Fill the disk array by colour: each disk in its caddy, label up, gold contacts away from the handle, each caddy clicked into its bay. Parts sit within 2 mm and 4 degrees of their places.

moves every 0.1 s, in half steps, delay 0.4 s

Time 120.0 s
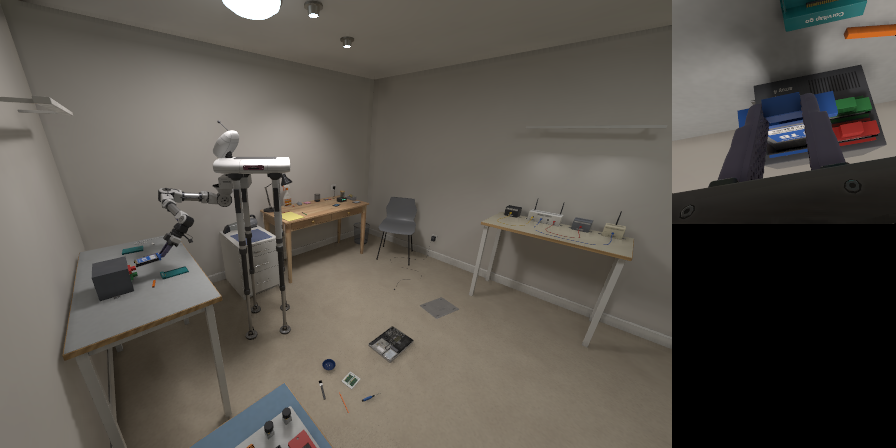C520 R249666582451574453570501428027e215599671

R500498500498500503500
R498498499495500506500
R497498498494502508500
R495498496
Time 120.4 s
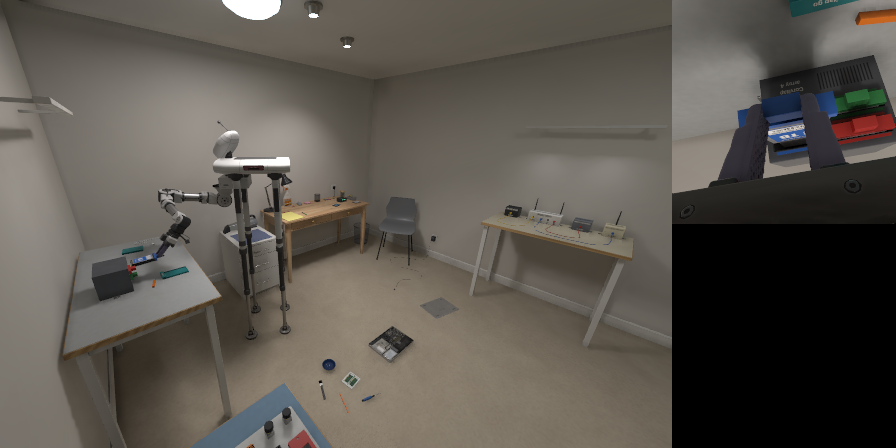C520 R246666581450574455568501426027e215600671

R492500494498500503500
R489500491
R487498490
R486498489
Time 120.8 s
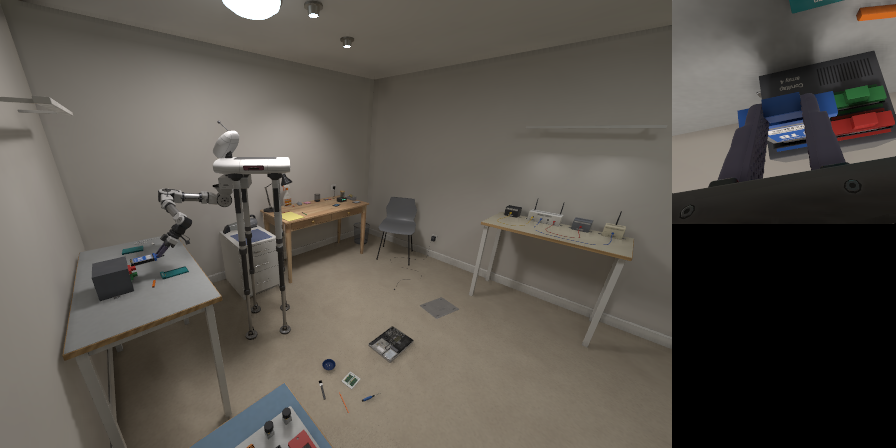C520 R246666581447571453567501426027e216600670

R483498486
R476498479
R468498472
R461498466
